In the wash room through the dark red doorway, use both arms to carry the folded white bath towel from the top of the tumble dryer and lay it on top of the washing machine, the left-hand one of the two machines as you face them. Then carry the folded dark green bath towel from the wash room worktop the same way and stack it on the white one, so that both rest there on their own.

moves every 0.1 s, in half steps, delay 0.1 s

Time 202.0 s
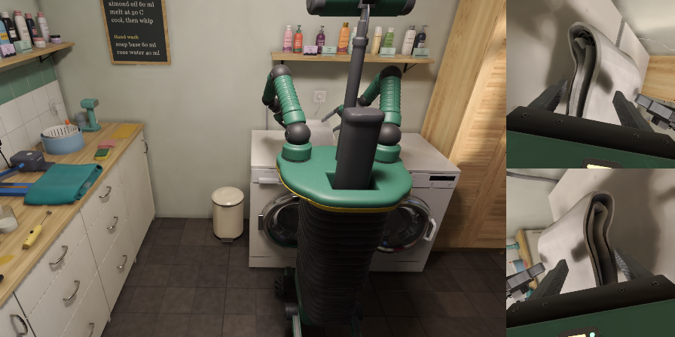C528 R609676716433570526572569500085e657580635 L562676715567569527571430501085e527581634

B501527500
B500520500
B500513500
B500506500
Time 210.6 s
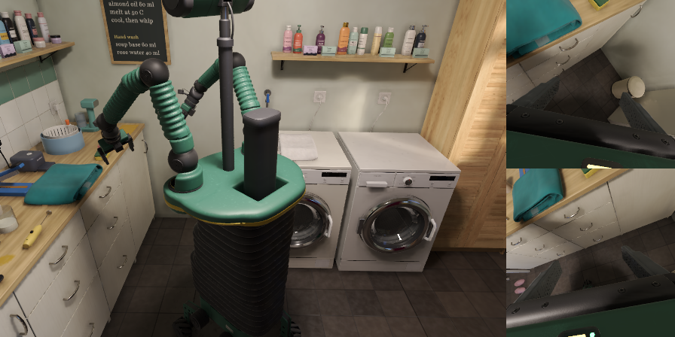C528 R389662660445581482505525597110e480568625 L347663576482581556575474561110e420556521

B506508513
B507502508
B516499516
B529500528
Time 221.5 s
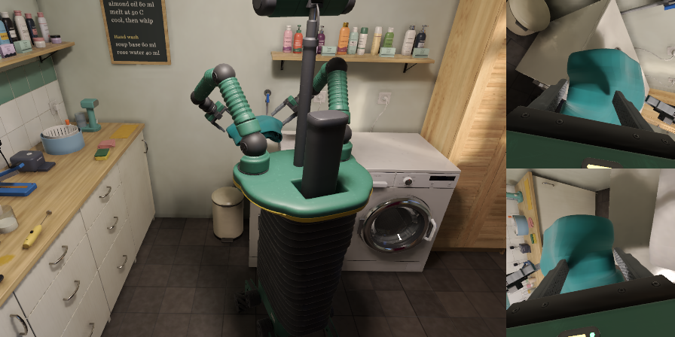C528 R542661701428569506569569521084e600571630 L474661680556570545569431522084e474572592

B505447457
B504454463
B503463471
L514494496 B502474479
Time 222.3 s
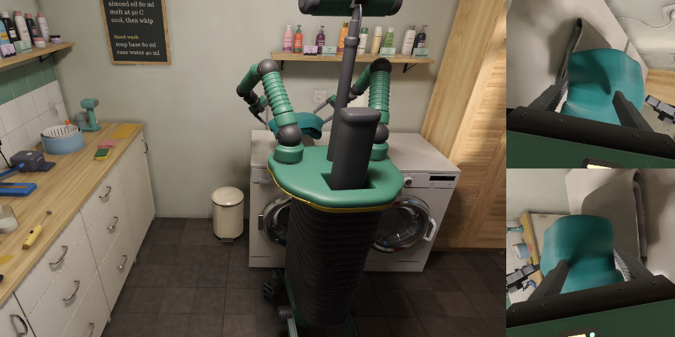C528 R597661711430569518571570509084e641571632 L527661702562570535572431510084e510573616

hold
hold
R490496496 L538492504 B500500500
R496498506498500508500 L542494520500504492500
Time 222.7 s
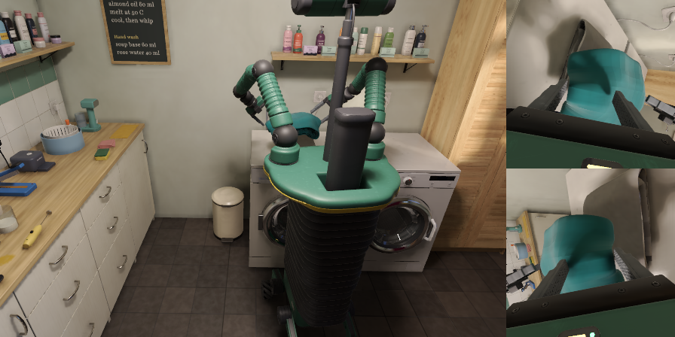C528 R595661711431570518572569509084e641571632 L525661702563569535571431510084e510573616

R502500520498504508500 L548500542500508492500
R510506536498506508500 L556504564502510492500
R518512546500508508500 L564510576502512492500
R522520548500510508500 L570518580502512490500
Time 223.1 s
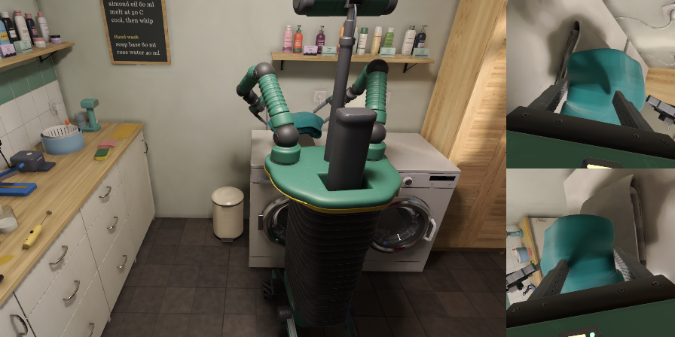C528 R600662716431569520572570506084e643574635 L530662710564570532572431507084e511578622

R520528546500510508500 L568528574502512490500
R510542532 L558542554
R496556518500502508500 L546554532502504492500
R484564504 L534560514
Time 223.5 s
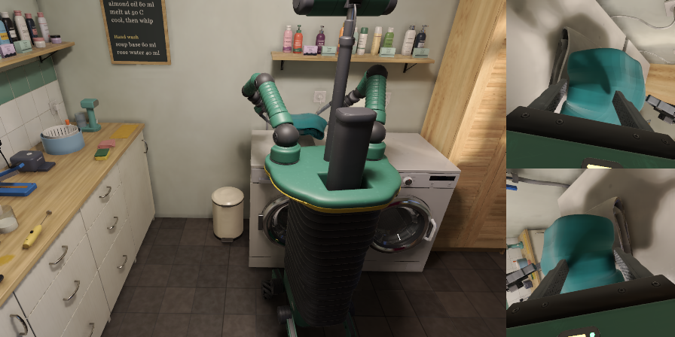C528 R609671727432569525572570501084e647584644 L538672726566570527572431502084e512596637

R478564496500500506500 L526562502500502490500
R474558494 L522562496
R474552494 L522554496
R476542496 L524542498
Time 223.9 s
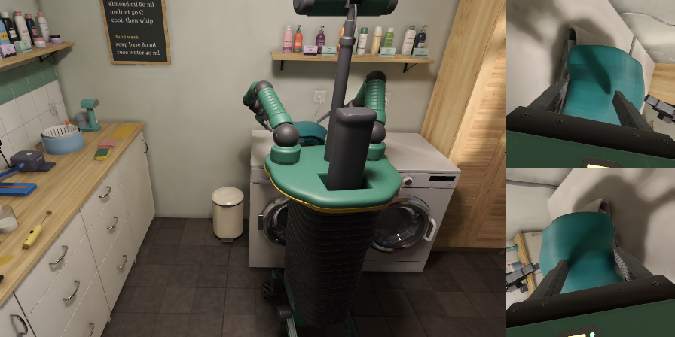C528 R610686728433570525572569501084e649591649 L539686727567569527572430501084e511604640

R476530494 L524530498
R476520494 L524520496
R476514494 L524514496
R476504494 L524506496
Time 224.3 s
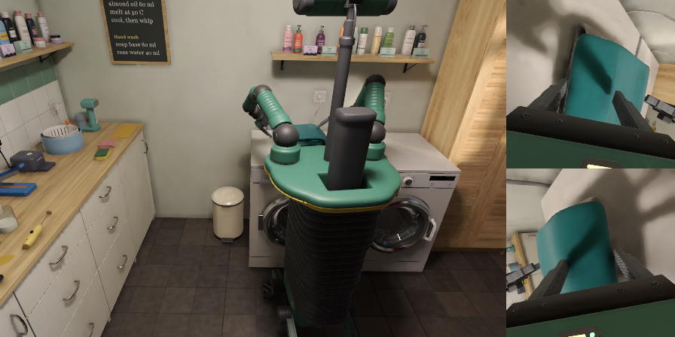C528 R610693728433569525572570501084e650595651 L539693727567569527572430501084e510608641

hold
hold
R482496494 L516494496
R490494494500498508496 L508492496
R502490496500498506508 L496490496
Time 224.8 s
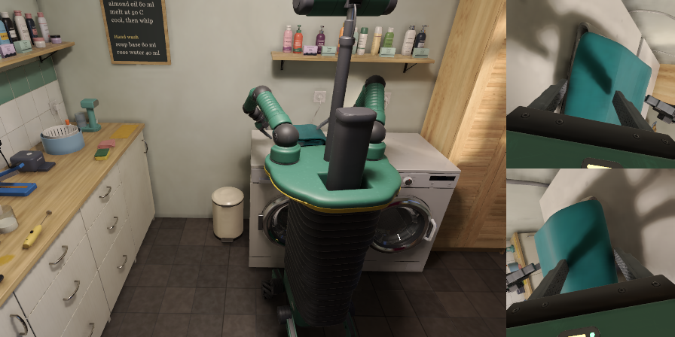C528 R610694728432569525572570501084e650595651 L539694727567569527571430501084e510608642

R512484496500500504510 L486484496502500496509
R520468498 L480466496
R518448498500500502509 L482448496500500498519
R510428498 L490428496
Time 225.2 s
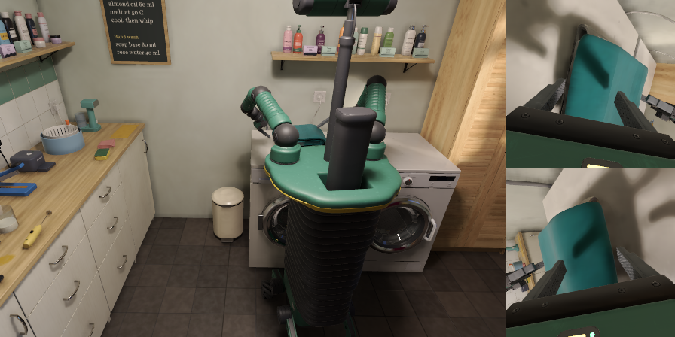C528 R612691728430567525570572501094e652594650 L537691727569568527570429501093e509608641

R502418494500500500507 L496418496500500500507
R502420484504498496500 L498418484504502504500
R504430470508494490500 L498430468508504508500
R510448454514490484500 L492448454512508516500
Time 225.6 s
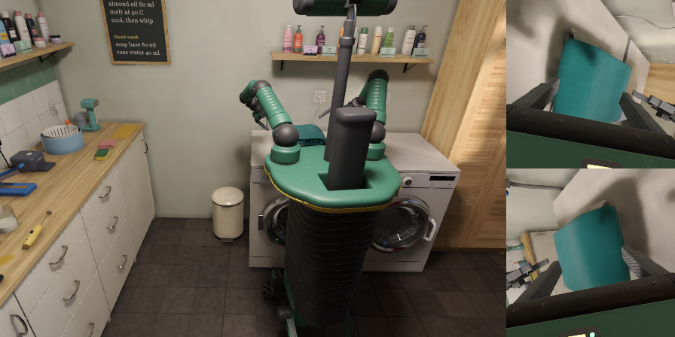C528 R614675727431568526570571502110e650585644 L535675726568568527571429500110e510598637

R512466442518488478500 L488466442516512522500
R514476436520486476500 L488476434520514526500
R516478434520486476500 L488478432520514526500
R518478434520486474500 L486478432518514526500
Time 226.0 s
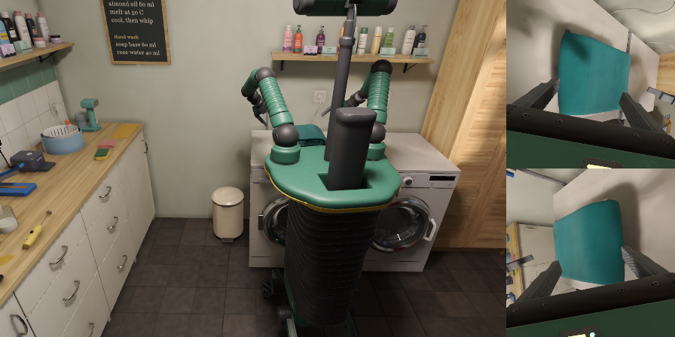C528 R616667714441575530580557518110e646569628 L533667713558575532581444484110e513577622

R518478434520486474500 L486478432518514526500
R516478434520486476500 L486476434518514526500
R516478436520488476500 L486476436518512526500
R514480444516490480500 L488480444516512522500
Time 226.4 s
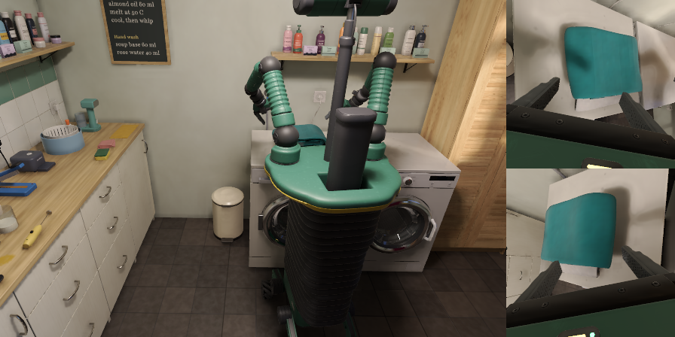C528 R620663702450579536586539532110e642561616 L530663701548579537587461471110e517567611

R510484456512492484500 L492486456512510516500
R504492478506494490500 L494492476
R500498494 L498496494500502502500
hold
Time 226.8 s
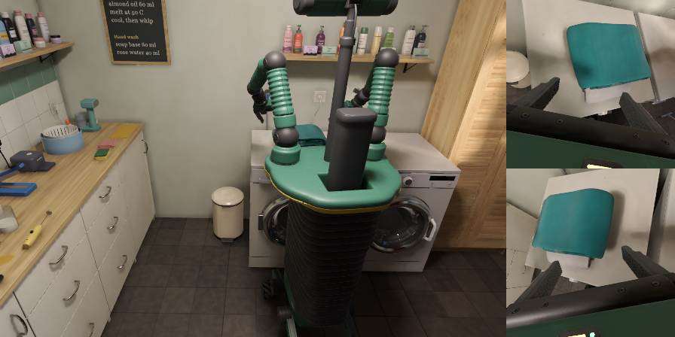C528 R622660693458581541588525541110e638557604 L528660691541581542589475462110e521561601

hold
hold
hold
hold
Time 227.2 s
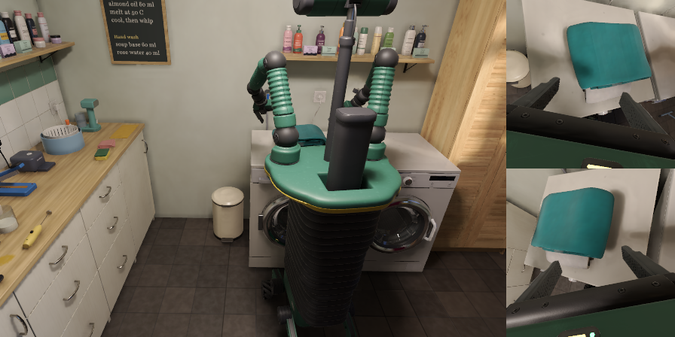C528 R622660693458581541588525541110e638557604 L528660692541581542589475462110e521561601

R500496498 L500498498
hold
hold
hold
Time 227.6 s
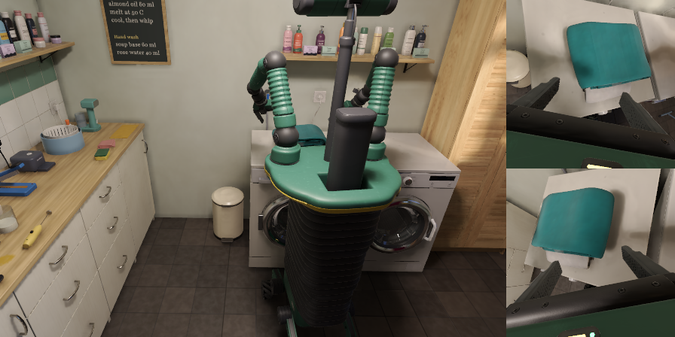C528 R622660693458581541588525541110e638557604 L528660692541581542589475462110e521561601

hold
hold
hold
hold
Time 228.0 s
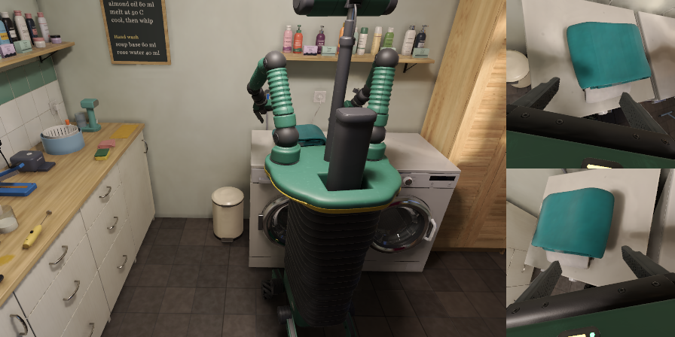C528 R622660693458581541588525541110e638557604 L528660692541581542589475462110e521561601

hold
hold
hold
hold
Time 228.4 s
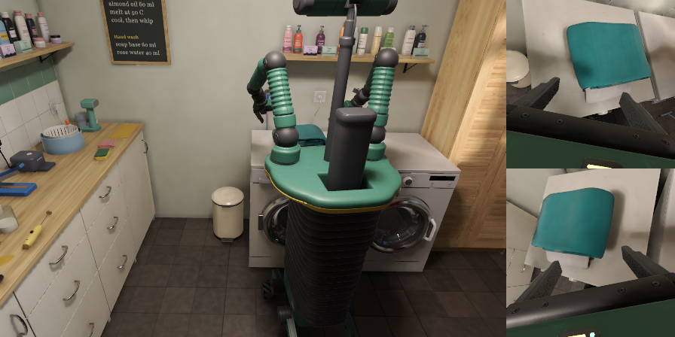C528 R622660693458581541588525541110e638557604 L528660692541581542589475462110e521561601

done
